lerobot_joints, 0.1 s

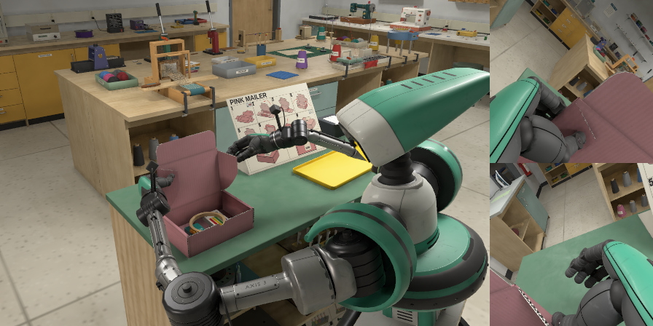R joints 58 57 -37 118 43 -58 111, 610 -153 176, 45 75 -48, 82 -56 -10, 47, tips 15 15 124, 21 77 126, 4 77 126, -13 78 122, -28 80 109. L joints 82 50 -72 89 112 -15 54, 674 77 176, 13 -98 -15, -99 -15 7, 3, tips 18 -36 123, 18 -53 125, 5 -54 126, -12 -57 121, -26 -61 110. Torso joints 194. Base. Camera -133 835 734, 52 -74 -43, -82 -58 0
{"right_j1.pos": 57.8, "right_j2.pos": 56.5, "right_j3.pos": -37.1, "right_j4.pos": 118.3, "right_j5.pos": 43.2, "right_j6.pos": -57.7, "right_j7.pos": 110.8, "right_grip.pos": 49, "right_thumb_x.pos": 15.1, "right_thumb_y.pos": 14.8, "right_thumb_z.pos": 124.2, "right_index_x.pos": 21.1, "right_index_y.pos": 77.0, "right_index_z.pos": 125.7, "right_middle_x.pos": 3.7, "right_middle_y.pos": 77.3, "right_middle_z.pos": 125.6, "right_ring_x.pos": -12.7, "right_ring_y.pos": 77.8, "right_ring_z.pos": 121.9, "right_little_x.pos": -27.6, "right_little_y.pos": 79.6, "right_little_z.pos": 109.2, "left_j1.pos": 82.2, "left_j2.pos": 50.0, "left_j3.pos": -72.5, "left_j4.pos": 88.7, "left_j5.pos": 111.8, "left_j6.pos": -14.5, "left_j7.pos": 53.7, "left_grip.pos": 3, "left_thumb_x.pos": 17.9, "left_thumb_y.pos": -35.8, "left_thumb_z.pos": 122.5, "left_index_x.pos": 17.5, "left_index_y.pos": -53.4, "left_index_z.pos": 125.0, "left_middle_x.pos": 4.6, "left_middle_y.pos": -53.7, "left_middle_z.pos": 125.8, "left_ring_x.pos": -12.2, "left_ring_y.pos": -56.7, "left_ring_z.pos": 121.0, "left_little_x.pos": -25.7, "left_little_y.pos": -61.1, "left_little_z.pos": 109.5, "t1.pos": 193.6, "forward.pos": 0.0, "left.pos": 0.0, "turn_left.pos": 0.0}

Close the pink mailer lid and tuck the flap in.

{"right_j1.pos": 58.0, "right_j2.pos": 56.3, "right_j3.pos": -37.2, "right_j4.pos": 117.9, "right_j5.pos": 43.4, "right_j6.pos": -57.7, "right_j7.pos": 110.5, "right_grip.pos": 55, "right_thumb_x.pos": 15.1, "right_thumb_y.pos": 9.5, "right_thumb_z.pos": 124.3, "right_index_x.pos": 21.0, "right_index_y.pos": 77.1, "right_index_z.pos": 125.6, "right_middle_x.pos": 3.7, "right_middle_y.pos": 77.4, "right_middle_z.pos": 125.5, "right_ring_x.pos": -12.7, "right_ring_y.pos": 77.9, "right_ring_z.pos": 121.8, "right_little_x.pos": -27.6, "right_little_y.pos": 79.8, "right_little_z.pos": 109.2, "left_j1.pos": 82.8, "left_j2.pos": 49.9, "left_j3.pos": -74.8, "left_j4.pos": 88.4, "left_j5.pos": 110.3, "left_j6.pos": -13.8, "left_j7.pos": 55.9, "left_grip.pos": 0, "left_thumb_x.pos": 18.7, "left_thumb_y.pos": -63.2, "left_thumb_z.pos": 109.8, "left_index_x.pos": 19.6, "left_index_y.pos": -36.4, "left_index_z.pos": 117.5, "left_middle_x.pos": 4.8, "left_middle_y.pos": -44.1, "left_middle_z.pos": 120.6, "left_ring_x.pos": -11.9, "left_ring_y.pos": -53.9, "left_ring_z.pos": 119.9, "left_little_x.pos": -27.6, "left_little_y.pos": -57.9, "left_little_z.pos": 108.6, "t1.pos": 192.9, "forward.pos": 0.0, "left.pos": -0.1, "turn_left.pos": 0.0}
